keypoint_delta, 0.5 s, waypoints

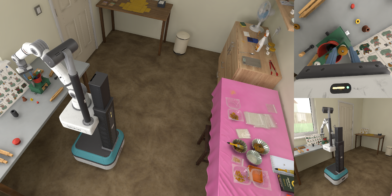R -978 1247 1221, 0 100 0, -72 0 -70, 37. Base. Camera 1441, 6 77 64, 100 -7 0

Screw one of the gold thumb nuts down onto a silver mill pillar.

R500500500446501516556500486 B500500500
